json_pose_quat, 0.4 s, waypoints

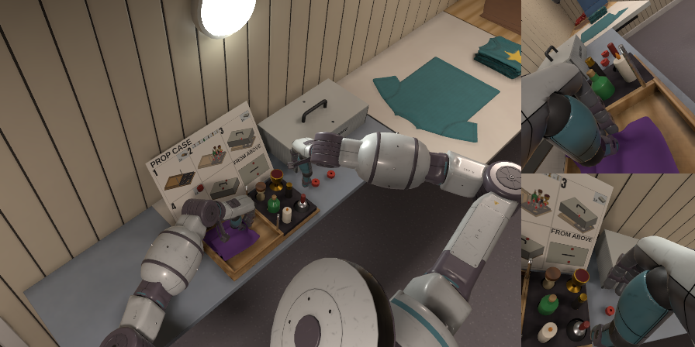R 630 -501 1037, 0 0 -100, 87 -50 0, 60, tips 22 18 153, 30 98 154, 6 98 154. L 704 -333 847, 0 -21 -98, 0 98 -21, 2, tips 20 -40 153, 28 -61 154, 6 -64 154. Base. Camera -5 272 2230, 46 -44 -77, -68 -73 0
{"right": {"position": [0.630, -0.501, 1.037], "rotation": [0.002, 0.865, 0.502, 0.001], "gripper": 0.060, "thumb": [0.022, 0.018, 0.153], "index": [0.030, 0.098, 0.154], "middle": [0.006, 0.098, 0.154]}, "left": {"position": [0.704, -0.333, 0.847], "rotation": [0.002, -0.002, 0.994, -0.106], "gripper": 0.002, "thumb": [0.020, -0.040, 0.153], "index": [0.028, -0.061, 0.154], "middle": [0.006, -0.064, 0.154]}, "base": [0.000, 0.000, 0.000]}

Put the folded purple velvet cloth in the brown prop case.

{"right": {"position": [0.630, -0.502, 1.036], "thumb": [0.022, 0.017, 0.153]}, "left": {"position": [0.706, -0.343, 0.847], "rotation": [0.001, -0.004, 0.995, -0.104], "gripper": 0.026, "thumb": [0.022, -0.036, 0.153], "index": [0.030, -0.081, 0.155], "middle": [0.006, -0.081, 0.155]}}
